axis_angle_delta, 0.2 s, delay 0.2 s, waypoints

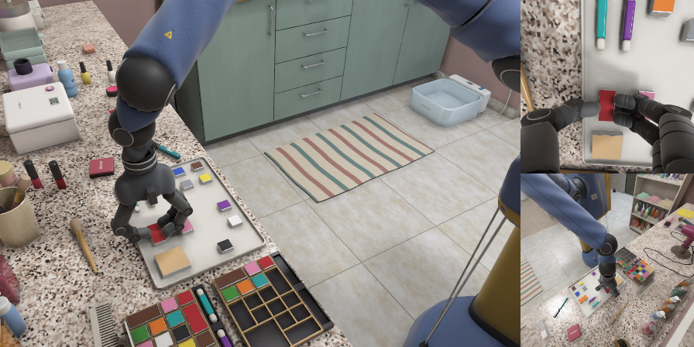R 716 -641 15, 1 0 -100, -97 25 -1, 19, tips 0 -22 159, 15 19 160, -15 19 160. Base. Camera 967 -55 667, -53 -56 -64, -73 68 0

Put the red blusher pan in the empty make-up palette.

position: -0.6 1.6 2.4; rotation: -0.01 -0.17 -0.99 0.5; gripper: 0.3; thumb: 0.0 0.7 -0.3; index: 0.0 -0.5 -0.2; middle: 0.0 -0.5 -0.2
base: 0.0 0.1 0.0
